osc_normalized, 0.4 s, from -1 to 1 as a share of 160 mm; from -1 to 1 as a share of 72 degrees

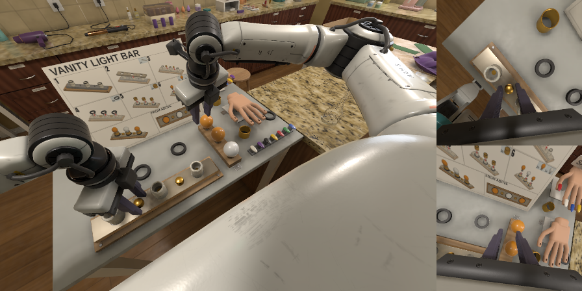R 497 -204 989, 33 -7 -94, 17 -98 13, 37. L 368 67 906, 0 -1 -100, 87 -50 0, 36. Base. Head -32 52. Camera 134 -40 1331, 53 -33 -78, -53 -85 0

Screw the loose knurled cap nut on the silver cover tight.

[0.000, 0.000, 0.000, 0.000, 0.000, 0.000, 0.43, -0.001, 0.001, 0.004, -0.001, 0.001, 0.216, 0.80, 0.000, 0.000, 0.000, 0.000, 0.000]
